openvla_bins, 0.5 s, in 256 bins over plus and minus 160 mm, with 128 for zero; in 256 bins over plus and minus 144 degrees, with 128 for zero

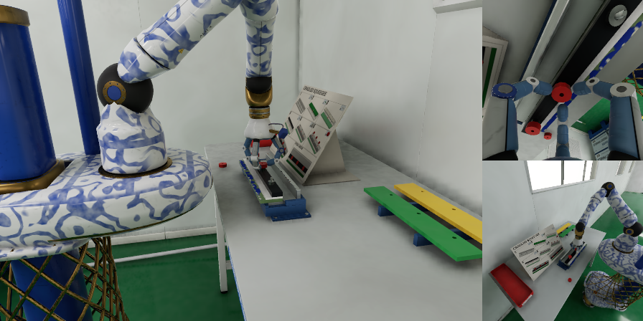R 58 17 1021, 4 95 32, -98 10 -18, 36, tips 0 -26 133, 23 13 133, -23 13 132. Base. Camera 406, -4 -95 -30

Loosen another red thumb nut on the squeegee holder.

129 129 127 130 179 145 65 128 128 128 128 128 128 128 128 128 128 128 128
